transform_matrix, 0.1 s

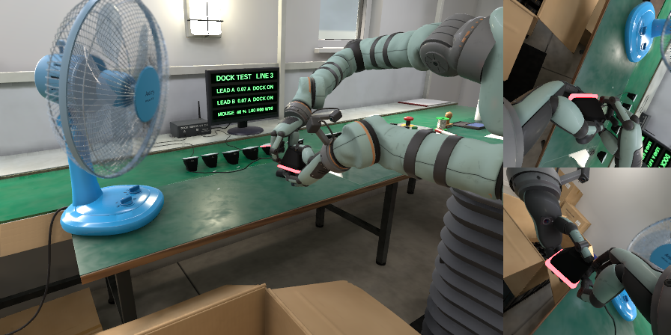R 396 -384 878, 25 15 -96, 93 22 28, 1, tips 13 29 90, 15 48 92, 5 38 52. L 384 -360 895, -19 -98 5, -29 11 95, 38, tips 14 -14 104, 18 -65 105, 3 -64 105. Camera 816 171 1118, -50 -80 -33, -85 53 -1
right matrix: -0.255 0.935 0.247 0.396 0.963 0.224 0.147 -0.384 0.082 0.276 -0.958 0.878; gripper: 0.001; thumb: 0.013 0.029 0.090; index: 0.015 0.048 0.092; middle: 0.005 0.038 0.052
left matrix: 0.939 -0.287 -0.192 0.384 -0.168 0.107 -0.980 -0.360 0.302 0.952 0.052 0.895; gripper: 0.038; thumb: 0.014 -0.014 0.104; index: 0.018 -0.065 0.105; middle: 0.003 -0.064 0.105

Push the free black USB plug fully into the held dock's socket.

right matrix: -0.255 0.936 0.244 0.396 0.964 0.225 0.145 -0.387 0.081 0.272 -0.959 0.880; gripper: 0.000; thumb: 0.016 0.040 0.085; index: 0.018 0.037 0.085
left matrix: 0.937 -0.291 -0.191 0.385 -0.166 0.110 -0.980 -0.363 0.306 0.950 0.055 0.896; gripper: 0.023; thumb: 0.017 -0.054 0.088; index: 0.018 -0.040 0.098; middle: 0.004 -0.051 0.101
